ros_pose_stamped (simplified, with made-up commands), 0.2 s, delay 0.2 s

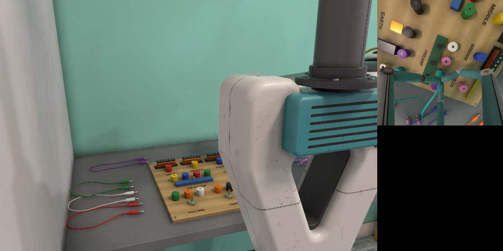R 602 -247 36, 1 0 -100, 99 -12 1, 2, tips 0 -5 164, 7 5 165, -7 5 166. Base. Camera -292 259 516, 91 -28 -31, -29 -96 -1
pose: {position: {x: 0.6018, y: -0.2469, z: 0.0363}, orientation: {x: 0.749, y: 0.662, z: 0.002, w: 0.003}}
gripper: {position: 0.0020}
thumb: {thumb_x: 0.0000, thumb_y: -0.0051, thumb_z: 0.1640}
index: {index_x: 0.0070, index_y: 0.0050, index_z: 0.1648}
middle: {middle_x: -0.0067, middle_y: 0.0051, middle_z: 0.1655}
base: {forward: 0.0000, left: 0.0000, turn_left: 0.000}

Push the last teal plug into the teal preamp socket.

pose: {position: {x: 0.5987, y: -0.2472, z: 0.0359}, orientation: {x: 0.749, y: 0.663, z: -0.003, w: -0.003}}
gripper: {position: 0.0181}
thumb: {thumb_x: 0.0000, thumb_y: -0.0185, thumb_z: 0.1672}
index: {index_x: 0.0159, index_y: 0.0089, index_z: 0.1679}
middle: {middle_x: -0.0158, middle_y: 0.0091, middle_z: 0.1676}
base: {forward: -0.0002, left: 0.0000, turn_left: 0.000}
